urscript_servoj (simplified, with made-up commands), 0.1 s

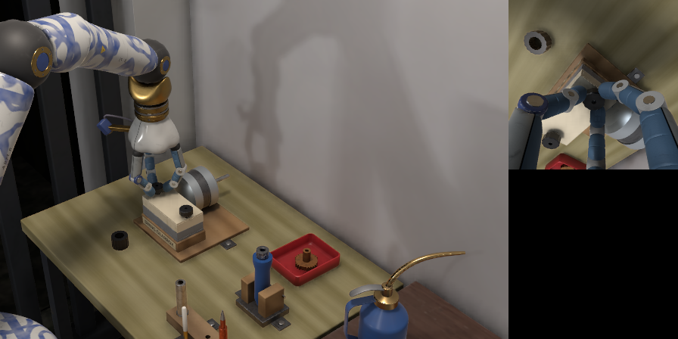R joints -32 38 -3 83 3 60 13, 521 264 87, -1 0 -100, 97 26 -1, 18, tips 0 -16 146, 17 5 146, -11 12 146. Torso joints 429. Base. Camera -40 -891 950, 47 70 -55, 83 -56 0
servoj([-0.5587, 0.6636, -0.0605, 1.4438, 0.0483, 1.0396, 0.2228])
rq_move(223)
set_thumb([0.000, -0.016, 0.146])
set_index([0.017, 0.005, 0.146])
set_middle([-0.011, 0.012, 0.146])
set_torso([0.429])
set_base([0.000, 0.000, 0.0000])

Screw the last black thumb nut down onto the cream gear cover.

servoj([-0.5615, 0.6627, -0.0623, 1.4432, 0.0492, 1.0398, 0.2291])
rq_move(250)
set_thumb([0.001, -0.002, 0.139])
set_index([-0.009, 0.003, 0.134])
set_middle([0.002, -0.010, 0.134])
set_base([0.000, 0.000, -0.0004])
